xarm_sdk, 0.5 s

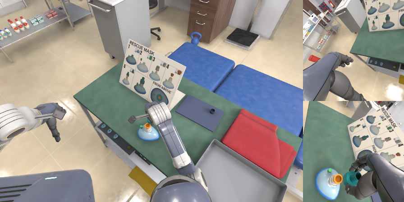R 506 -200 147, 1 -1 -100, 100 8 1, 31, tips 15 24 124, 24 70 125, 6 71 125, -10 42 56, -22 42 51. L 431 145 331, 0 0 -100, -100 0 0, 96, tips 15 12 123, 21 -106 124, 4 -106 125, -13 -107 122, -28 -104 102. Base. Camera 42 -163 888, 61 -6 -79, -16 -99 -5
right.set_servo_cartesian([506.5, -199.8, 146.7, 179.7, 0.4, 94.9])
right.set_gripper_position(278)
right.move_thumb(15.3, 23.7, 124.1)
right.move_index(23.9, 69.5, 125.3)
right.move_middle(5.6, 70.6, 125.1)
right.move_ring(-9.9, 42.3, 56.1)
right.move_little(-22.0, 41.7, 50.8)
left.set_servo_cartesian([431.4, 144.7, 331.0, 179.9, 0.0, -90.0])
left.set_gripper_position(850)
left.move_thumb(15.0, 12.0, 123.1)
left.move_index(21.1, -105.7, 124.2)
left.move_middle(4.0, -106.2, 125.3)
left.move_ring(-12.6, -106.9, 121.5)
left.move_little(-28.2, -104.4, 102.2)
base.move(0.0, 0.0, 0.0)

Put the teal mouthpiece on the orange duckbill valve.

right.set_servo_cartesian([503.2, -177.1, 143.3, 180.0, 0.0, 94.9])
right.set_gripper_position(146)
right.move_thumb(16.7, 45.0, 118.0)
right.move_index(22.7, 57.7, 122.3)
right.move_middle(5.4, 58.9, 120.9)
right.move_ring(-10.0, 42.5, 56.0)
right.move_little(-21.3, 41.0, 51.4)
left.set_servo_cartesian([431.4, 144.5, 331.1, 179.9, 0.0, -90.0])
base.move(0.1, 0.0, 0.0)
